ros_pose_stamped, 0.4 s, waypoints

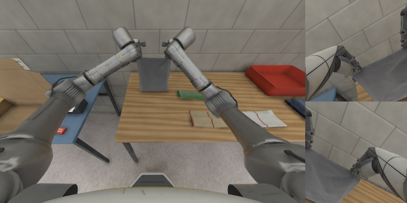R 820 -100 328, 32 14 -94, 95 -2 32, 0, tips 18 47 133, 26 53 135, 4 55 137, -11 51 131. L 820 89 328, 32 -15 -94, -95 -1 -32, 0, tips 18 -49 134, 25 -56 136, 6 -59 135, -11 -51 131. Base. Head 0 49. Camera 136 0 644, 66 0 -75, 0 -100 0
right_pose: {position: {x: 0.8197, y: -0.0997, z: 0.3276}, orientation: {x: 0.693, y: 0.698, z: 0.167, w: 0.064}}
right_gripper: {position: 0.0000}
right_thumb: {thumb_x: 0.0181, thumb_y: 0.0473, thumb_z: 0.1333}
right_index: {index_x: 0.0260, index_y: 0.0527, index_z: 0.1353}
right_middle: {middle_x: 0.0037, middle_y: 0.0549, middle_z: 0.1372}
right_ring: {ring_x: -0.0111, ring_y: 0.0514, ring_z: 0.1314}
left_pose: {position: {x: 0.8202, y: 0.0893, z: 0.3282}, orientation: {x: -0.691, y: 0.700, z: -0.168, w: 0.064}}
left_gripper: {position: 0.0000}
left_thumb: {thumb_x: 0.0183, thumb_y: -0.0487, thumb_z: 0.1337}
left_index: {index_x: 0.0250, index_y: -0.0557, index_z: 0.1356}
left_middle: {middle_x: 0.0059, middle_y: -0.0592, middle_z: 0.1351}
left_ring: {ring_x: -0.0113, ring_y: -0.0512, ring_z: 0.1315}
base: {forward: 0.0000, left: 0.0000, turn_left: 0.000}
head: {pan: 0.001, tilt: 0.848}

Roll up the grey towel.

right_pose: {position: {x: 0.7867, y: -0.0993, z: 0.2915}, orientation: {x: 0.693, y: 0.699, z: 0.164, w: 0.061}}
right_thumb: {thumb_x: 0.0218, thumb_y: 0.0777, thumb_z: 0.1174}
right_index: {index_x: 0.0191, index_y: 0.0333, index_z: 0.1257}
right_middle: {middle_x: 0.0058, middle_y: 0.0417, middle_z: 0.1296}
right_ring: {ring_x: -0.0111, ring_y: 0.0519, ring_z: 0.1314}
left_pose: {position: {x: 0.7875, y: 0.0892, z: 0.2910}, orientation: {x: -0.691, y: 0.702, z: -0.164, w: 0.061}}
left_gripper: {position: 0.0006}
left_thumb: {thumb_x: 0.0222, thumb_y: -0.0802, thumb_z: 0.1158}
left_index: {index_x: 0.0207, index_y: -0.0362, index_z: 0.1257}
left_middle: {middle_x: 0.0056, middle_y: -0.0489, middle_z: 0.1301}
left_ring: {ring_x: -0.0113, ring_y: -0.0520, ring_z: 0.1315}
base: {forward: -0.0003, left: 0.0000, turn_left: 0.000}
